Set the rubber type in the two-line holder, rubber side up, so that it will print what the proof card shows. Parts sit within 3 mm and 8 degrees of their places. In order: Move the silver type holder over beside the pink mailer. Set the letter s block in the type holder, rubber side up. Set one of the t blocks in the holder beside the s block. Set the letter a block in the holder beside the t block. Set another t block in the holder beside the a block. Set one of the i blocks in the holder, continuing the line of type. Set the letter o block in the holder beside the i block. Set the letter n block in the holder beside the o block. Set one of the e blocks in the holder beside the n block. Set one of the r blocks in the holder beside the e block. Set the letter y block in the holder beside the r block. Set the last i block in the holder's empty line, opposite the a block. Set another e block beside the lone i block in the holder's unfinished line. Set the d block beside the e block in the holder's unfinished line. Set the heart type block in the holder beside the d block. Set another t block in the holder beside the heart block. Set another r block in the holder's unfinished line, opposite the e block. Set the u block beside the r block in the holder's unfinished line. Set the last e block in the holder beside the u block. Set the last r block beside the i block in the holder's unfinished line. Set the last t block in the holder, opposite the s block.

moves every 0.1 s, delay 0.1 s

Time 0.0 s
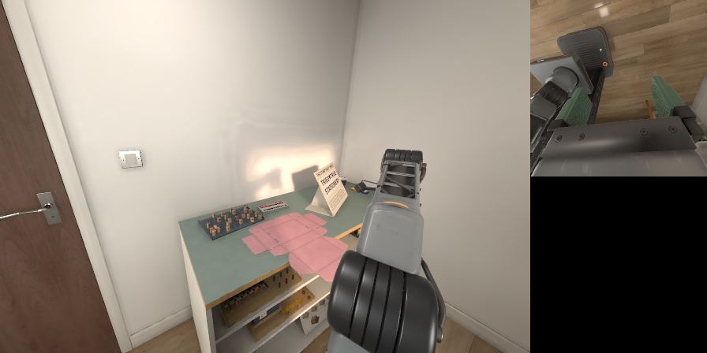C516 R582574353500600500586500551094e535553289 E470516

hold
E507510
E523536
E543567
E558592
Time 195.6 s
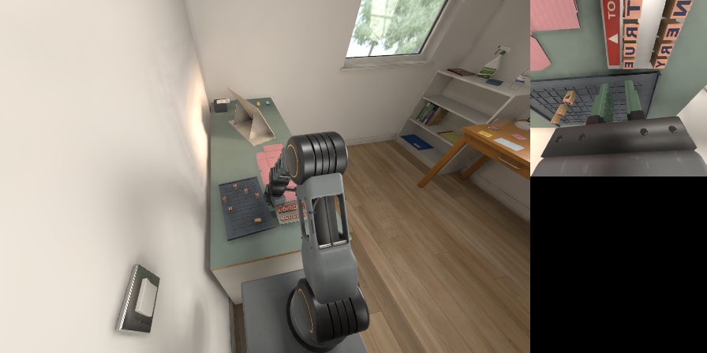C546 R506672367490599498544502410021e525556316 E489546

R441499520504456498500
R438501521504453498500
R438501520504453498500
R438503520503453498500
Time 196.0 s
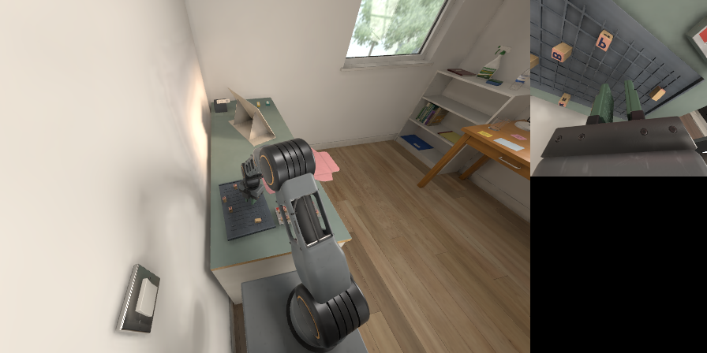C546 R477671376496600499594504466021e508566320 E489546

R439506520502453498500
R445508518502458498500
R453508516502465499500
R468506511501475499500
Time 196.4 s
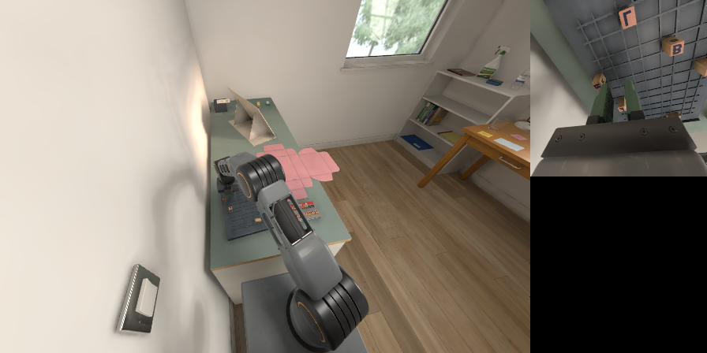C546 R452674383499600500596501529021e495582324 E489546

R481504507500485499500
R492502504500493500500
hold
hold
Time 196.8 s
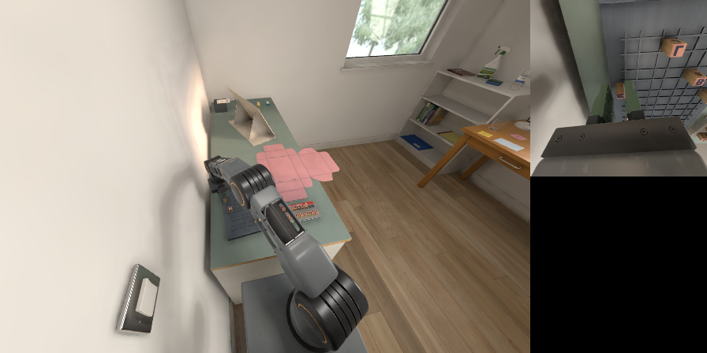C546 R447675385500600500590500543021e492588325 E489546

hold
R500505499
R501510499500501500500
R501512499
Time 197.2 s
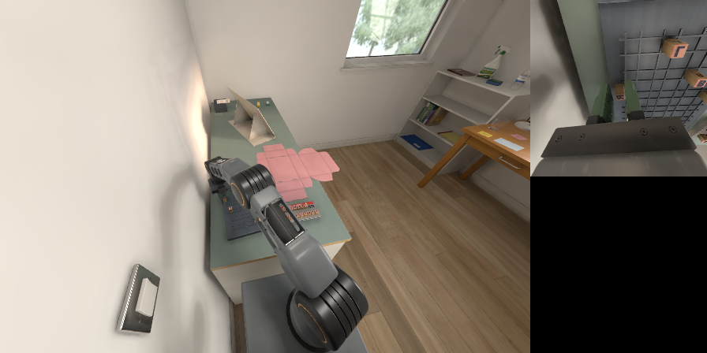C546 R447677385500600500591500542021e492588325 E489546

R500509500500501500488
R500505500
hold
hold
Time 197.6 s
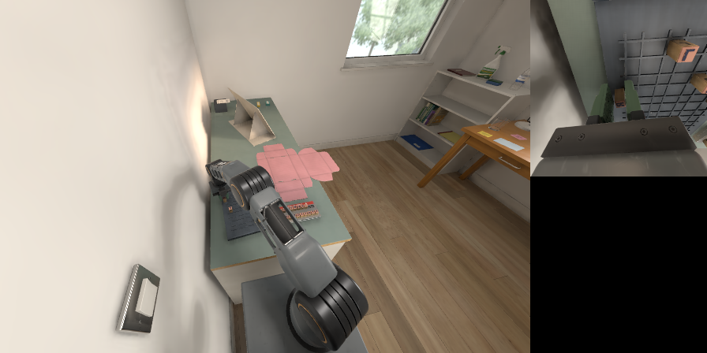C546 R447680385500600500591500541014e492591326 E489546

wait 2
R500499500
R500494500
R500488500
R500481500
